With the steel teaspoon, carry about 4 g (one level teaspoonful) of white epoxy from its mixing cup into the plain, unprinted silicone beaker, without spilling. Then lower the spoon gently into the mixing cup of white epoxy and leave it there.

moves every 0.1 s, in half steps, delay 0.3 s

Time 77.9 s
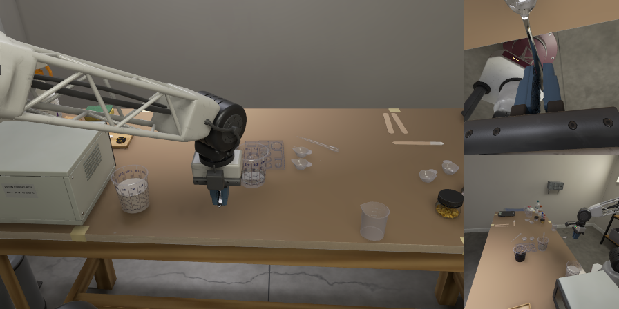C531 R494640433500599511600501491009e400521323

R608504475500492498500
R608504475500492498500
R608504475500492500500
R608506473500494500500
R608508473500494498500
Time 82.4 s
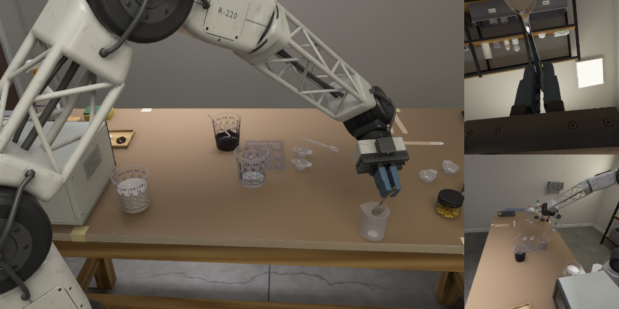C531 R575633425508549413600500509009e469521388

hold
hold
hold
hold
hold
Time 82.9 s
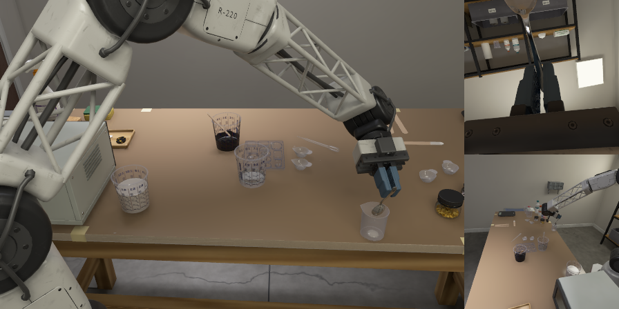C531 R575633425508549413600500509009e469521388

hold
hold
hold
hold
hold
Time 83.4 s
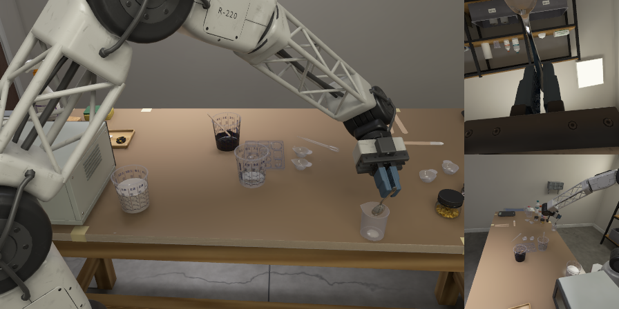C531 R575633425508549413600500509009e469521388

hold
hold
hold
hold
hold
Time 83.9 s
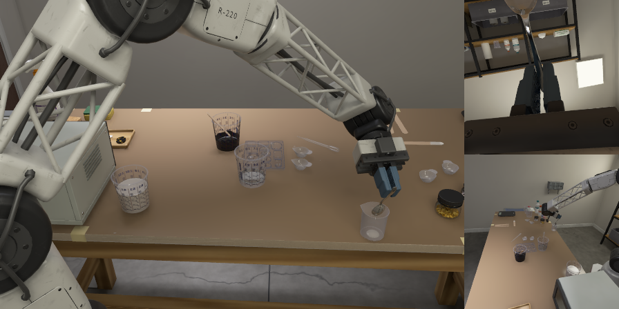C531 R575633425508549413600500509009e469521388

hold
hold
hold
hold
hold
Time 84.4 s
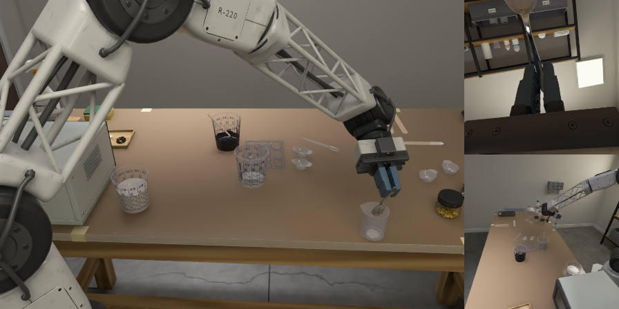C531 R575633425508549413600500509009e469521388

hold
hold
hold
hold
hold
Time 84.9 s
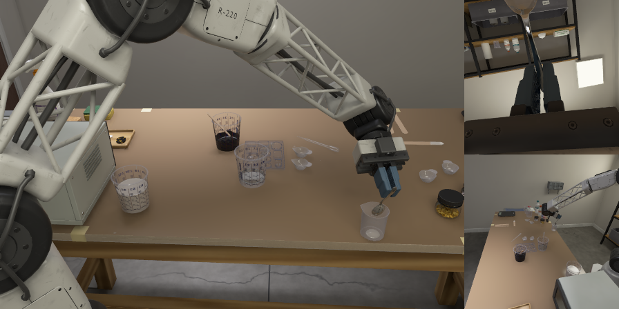C531 R575633425508549413600500509009e469521388

hold
hold
hold
hold
hold
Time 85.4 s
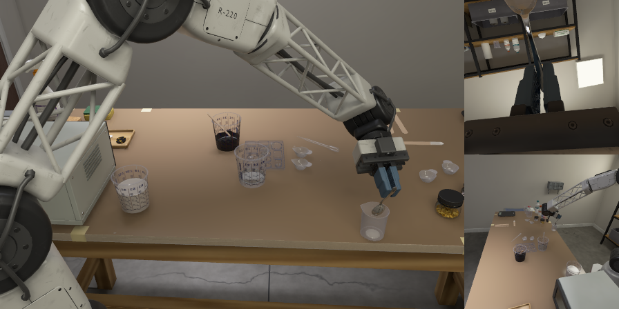C531 R575633425508549413600500509009e469521388

hold
hold
hold
hold
hold
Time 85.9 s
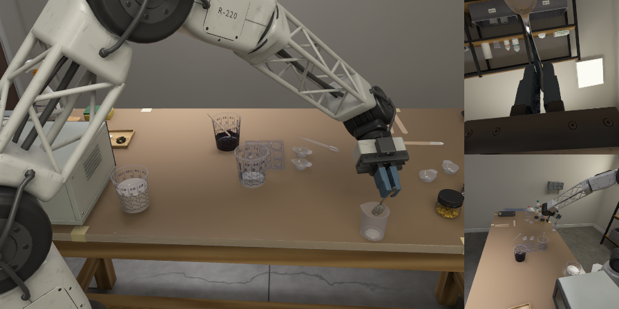C531 R575633425508549413600500509009e469521388

hold
hold
hold
hold
hold
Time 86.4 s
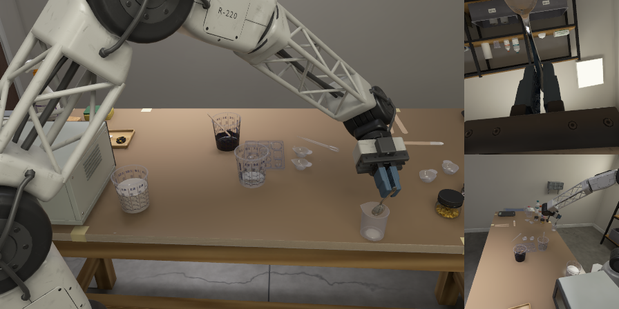C531 R575633425508549413600500509009e469521388

hold
hold
hold
hold
hold
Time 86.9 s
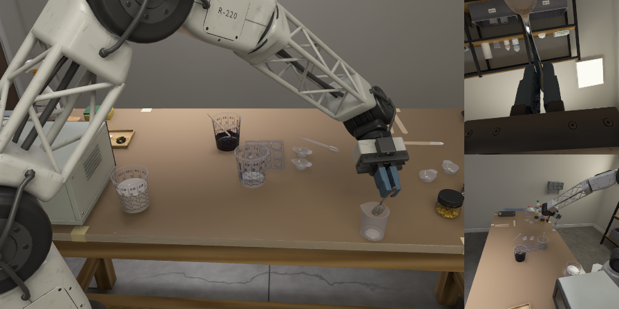C531 R575633425508549413600500509009e469521388

hold
hold
hold
hold
hold
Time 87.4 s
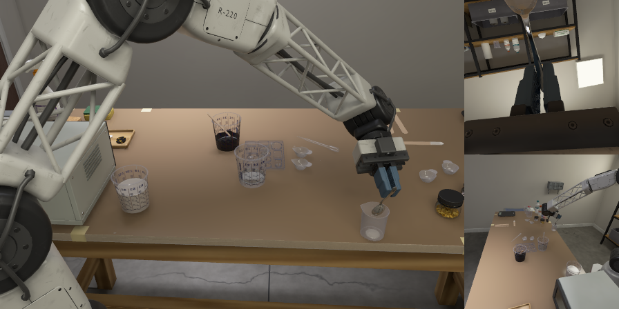C531 R575633425508549413600500509009e469521388

hold
hold
hold
hold
hold
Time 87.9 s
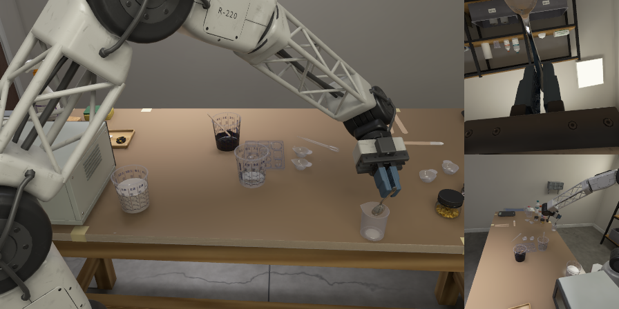C531 R575633425508549413600500509009e469521388

hold
hold
hold
hold
hold
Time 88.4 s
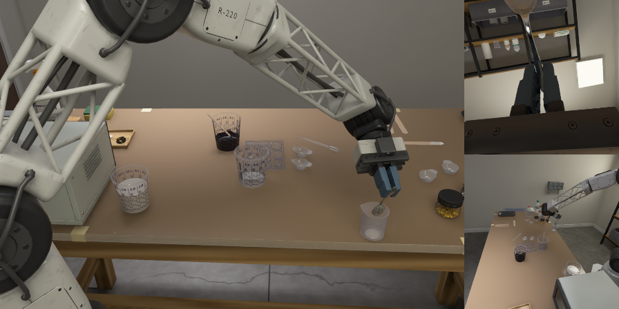C531 R575633425508549413600500509009e469521388

hold
R499500494508500501500
R500502486518500502500
R501504474535500504500
R502508466549500504500
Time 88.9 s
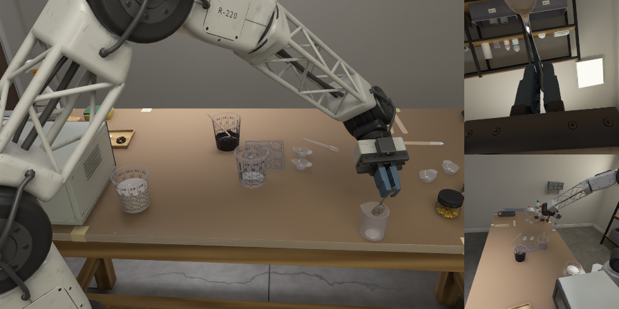C531 R575633425508550414600500509009e468521388

R503512461563500505500e440486435
R502520464571500506500
R496528470575500505500
R489530479575502505500
R473526493573502505500
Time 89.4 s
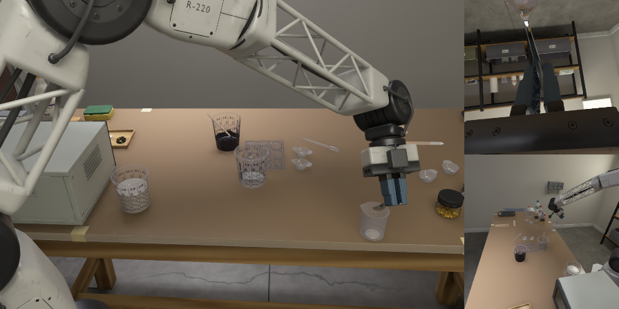C531 R575636416504584446600500509009e456517374

R450518506567504504500
R414506518547506503500
R384494526524508501500
R369490530510508501500
R365492530504508502500
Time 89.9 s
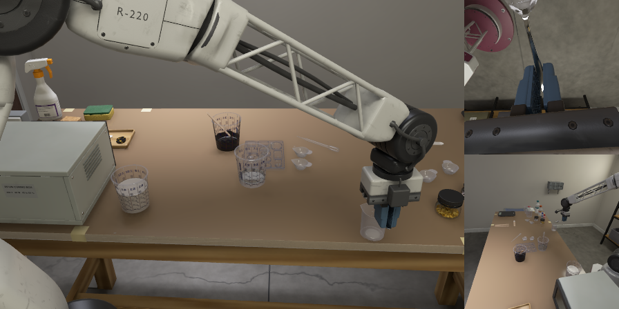C531 R564641416500600502600499506009e438515362

R365494530500508502500
R367494530498508502500e414514434
R367496530498508502500e423518427
R367496530500508502500e434518419
R373496529500508502500e450516419
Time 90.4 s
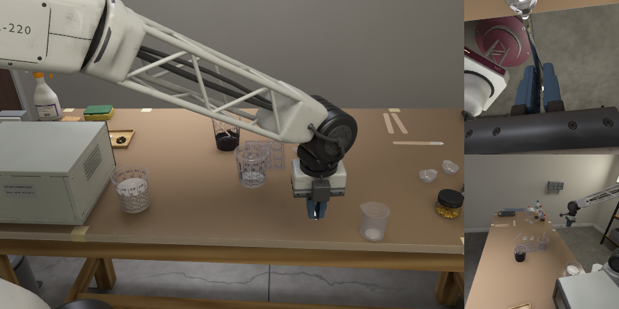C531 R530639423501600507600499498009e412516347

R382496526498508502500e467516421
R390498523498506502500e481516424
R396498522498506502500e493516426
R400498524496506502500
R404496521496506502500
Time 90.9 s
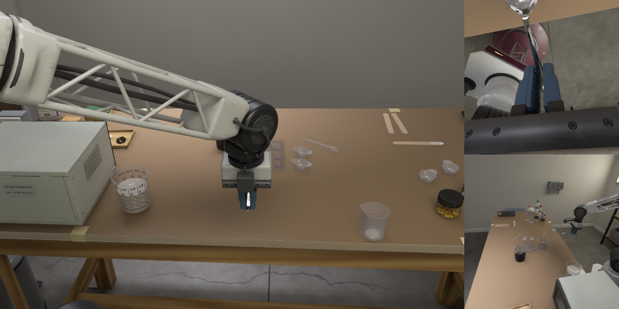C531 R498639430502600507600499491009e399521325

R408496521496506502500
R412496521496506502500
R414498520496506502500
R416496520496504500500
R416494520494504501500
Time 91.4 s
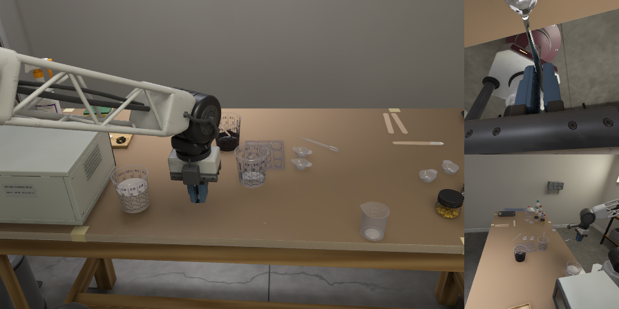C531 R473638436501600504599500485009e404524309

R416492518492506503500
R416492518492506503500
R416492520490506503500
R412484522482506504500e564486529
R406474523471506507500e561476557
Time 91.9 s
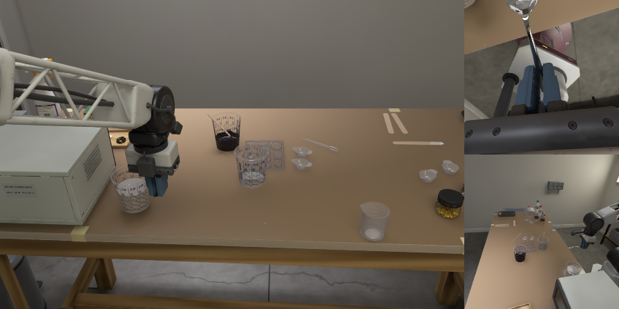C531 R451636441500600500598500480009e419523301

R412464524463506510500e548472581
R434460524453504512500e526470604
R456454523447502514500e510468618
R475454525443502515500e501468629
R487456528441502515500
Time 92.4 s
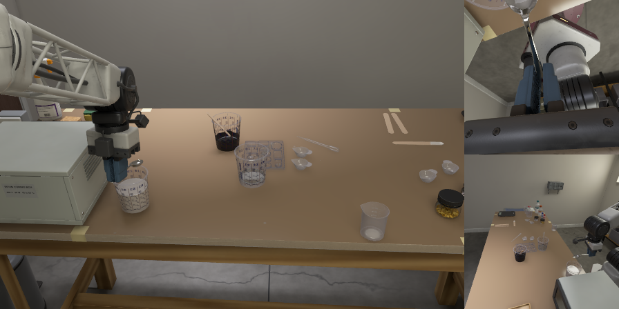C531 R429629447493596474597500475009e432518317

R495460529441500515500
R501466528449500512500
R505474526457500509500
R504484520469500508500
R503490512480498504500
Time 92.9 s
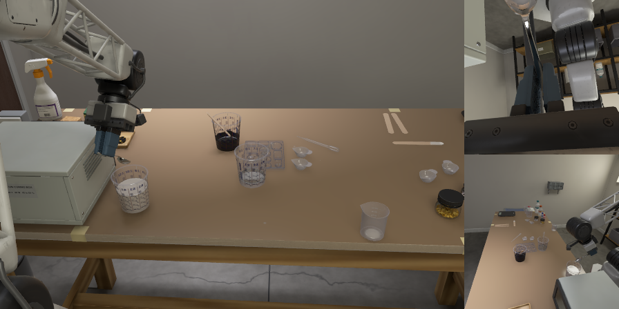C531 R425619453481571433596501474009e432511348

R501494506490498501500
R500498502
hold
hold
hold
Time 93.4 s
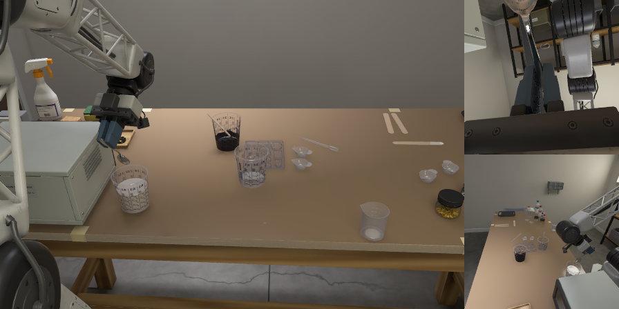C531 R426616456479559422597500474009e432510359

hold
hold
R500526500
R500552500
R500566500
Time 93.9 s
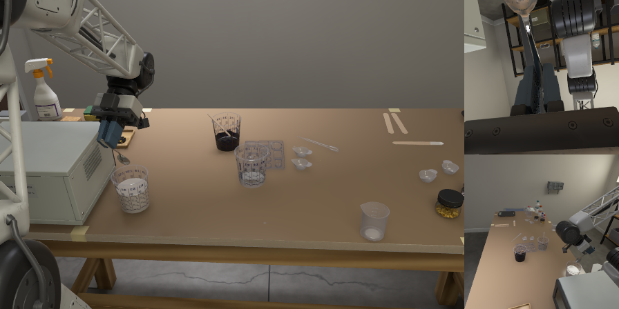C531 R426616456479559422597500474009e432510359

R500564502
R500552502498500500500
R500538502
R500528504496500502500
R503522506
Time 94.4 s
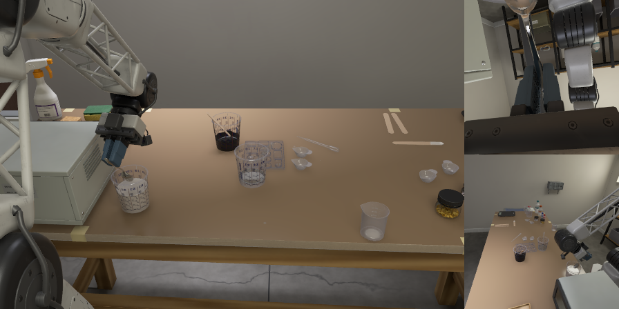C531 R426631456479558421597500474009e432512368

R503520506496500500500
R503520506496500500500
R501522508
R501522510
R503520510508500497500
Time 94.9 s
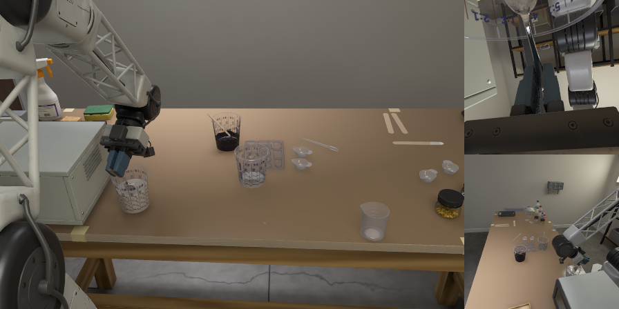C531 R426637457479555419597500474009e433513375

R503518508518500496500
R500514504527500493500
R500510500535500490500
R499504492539500489500
R496500484539500489500
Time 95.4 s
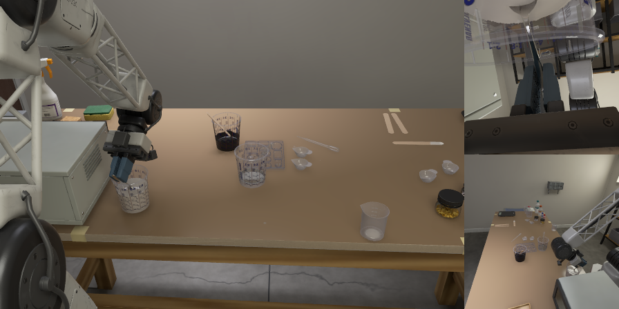C531 R427643460480564426597500474009e432514374

R494500481539500489500e497508394
R494500483539500489500
R496504484539500489500
R496506486539500489500
R497506488537500490500
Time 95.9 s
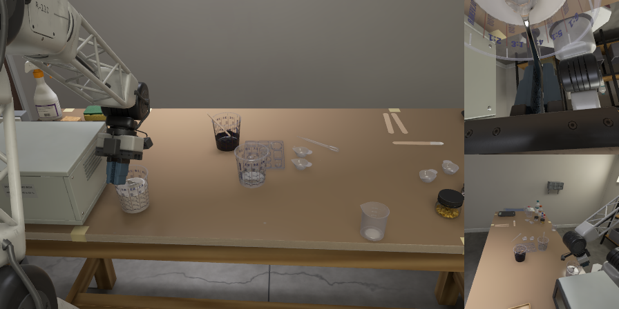C531 R426643456488587453597500474009e432515348

R499504490537500492500
R499504490539500491500
R497502492539500489500
R498500496531500490500
R500498496523500493500
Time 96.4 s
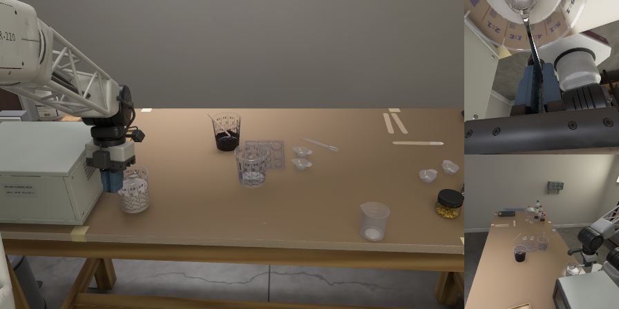C531 R425645453496599486597500474009e434519324

R499492494520500496500
R499488492516500496500
R499486494510500497500
R498488496506500499500
R498492498502500500500
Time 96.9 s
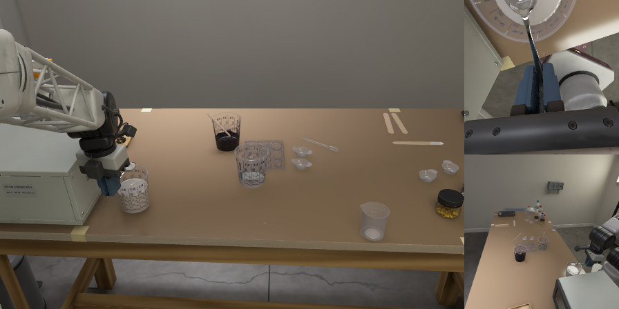C531 R425644452502600508597500474009e437524308

hold
hold
hold
hold
hold
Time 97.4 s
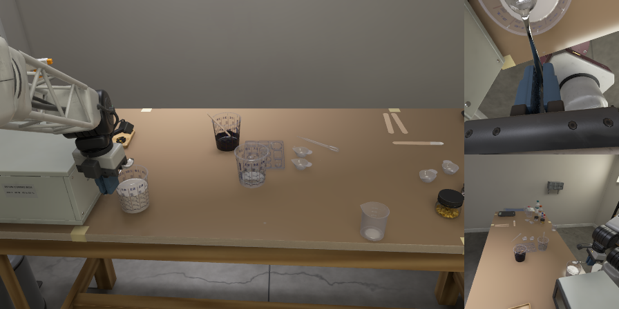C531 R425642451503599510597500474009e437525306

hold
hold
R510498497
R519498494
R533496490500498500500
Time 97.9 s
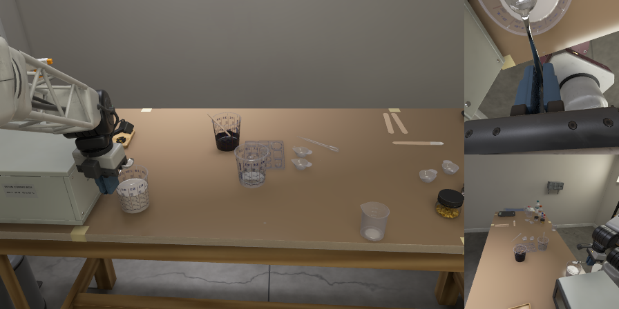C531 R425642451503599510597500474009e437524306

R549496488500496500500
R565496484500496500500
R576496479500496498500e445512478
R582496478500494498500e440512483
R584496478500494498500
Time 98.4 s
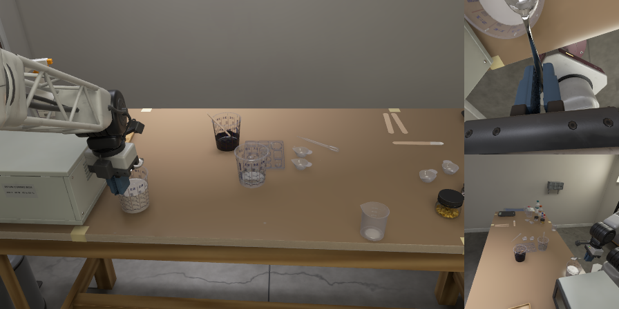C531 R435641448502599510597501477009e430525301

R582498478500494498500
R582498478500494498500
R582498478500494498500
R584498478
R584500478500496500500
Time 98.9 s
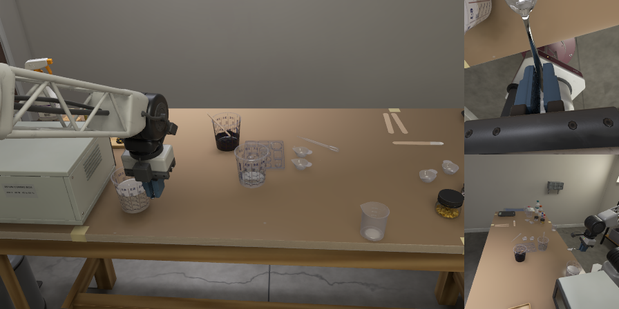C531 R457640443502599511598500482009e414527301

R586500478500494500500
R588500478498492498500
R588502478498494498500
R592502477500494498500e483494564
R596502477500494498500e492494567
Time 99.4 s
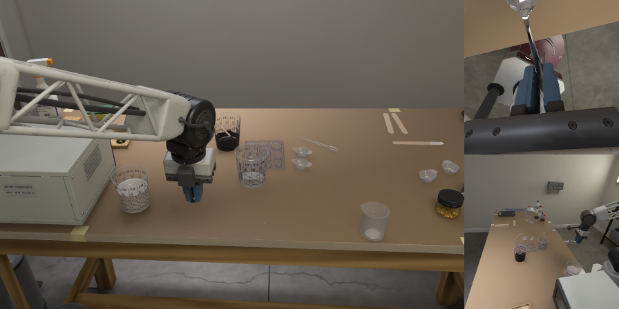C531 R479640437501599511599501487009e402525312

R600502476500492498500
R604502476500492498500
R608504473498494500500
R608504473498494500500
R608504473500492498500
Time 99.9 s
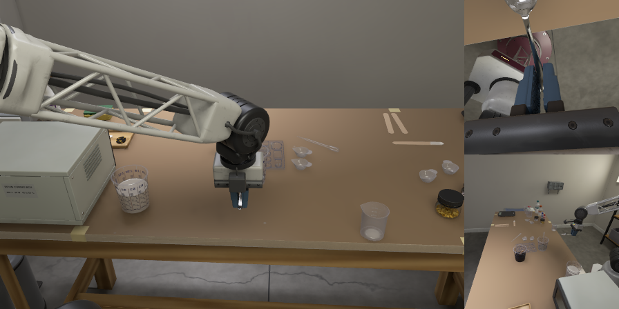C531 R505640431501599511600500494009e401522331

R608504473500492498500
R608506475500494498500
R608508475500494498500
R608508475500492498500
R608510475498492500500e580502545
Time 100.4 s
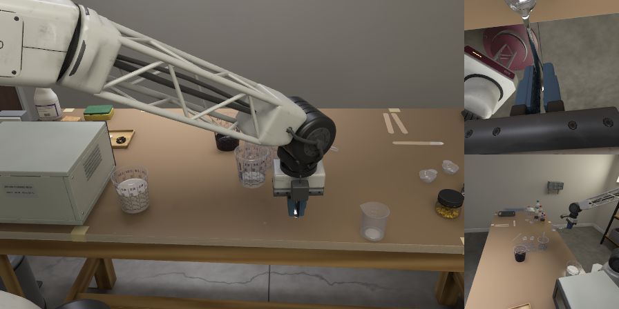C531 R533641424500599511600500500009e414518349

R606512475498494500500
R602512476500494498500
R592514479
R580514482500496500500
R563514487
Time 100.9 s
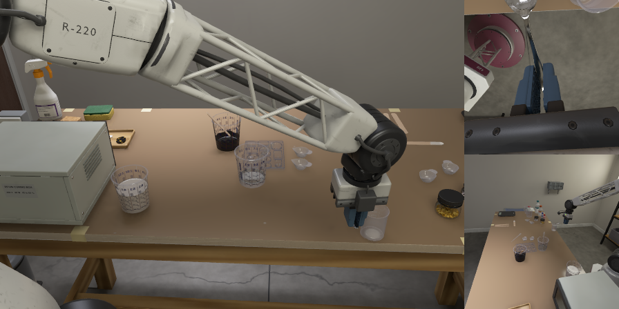C531 R561643417499599511600500506009e434518360

R545512489
R527506493490500497500
R511498495477500497500
R502486500463498496500
R498480502453500497500
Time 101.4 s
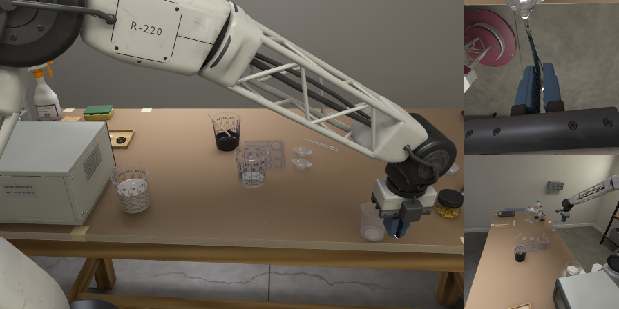C531 R575646414499600508600500508009e448519365

R501474506449500496500
R501472508449500496500
R499472512449500496500
R498472516449500496500
R499470522449500496500
